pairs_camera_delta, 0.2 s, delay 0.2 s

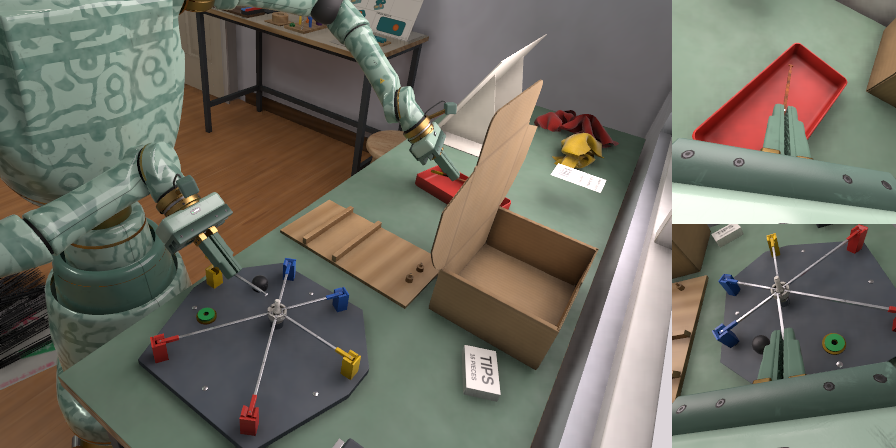R -172 73 755, 61 79 1, -58 45 -68, 3. L 279 -119 1097, 65 72 24, -32 54 -77, 3. Base. Camera 596, 9 -79 -60

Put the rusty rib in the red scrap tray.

R: grip=-3 | L: position x=+8 y=+29 z=+16 rotation rx=+0.0 ry=+0.1 rz=+0.0 grip=-3 | base forward=+0 left=+0 turn_left=+0.0
